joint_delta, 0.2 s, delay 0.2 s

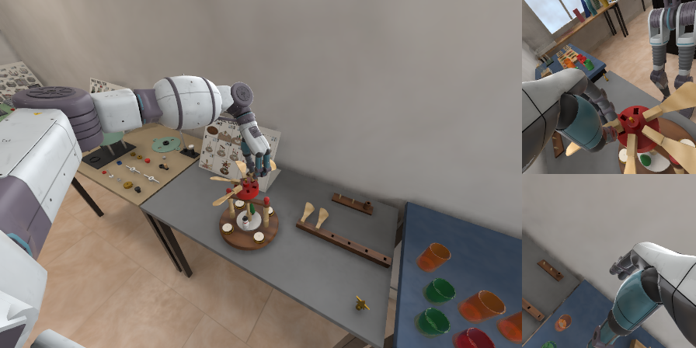R joints 1 113 15 120 91 -56 42, 560 -409 1331, 0 0 -100, 100 0 0, 119, tips 21 -14 152, 30 130 154, 6 130 155. L joints 92 46 -96 80 129 -83 -90, 640 222 1056, -10 -1 -100, 50 87 -5, 8, tips 21 -44 152, 33 -72 154, 10 -73 154. Torso joints 568. Base. Head 18 42. Camera 107 26 1555, 71 23 -67, 31 -95 0

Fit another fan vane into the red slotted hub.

Rt500500500 L486498502495493508492492t503471488i498514495m498514493 B500500500
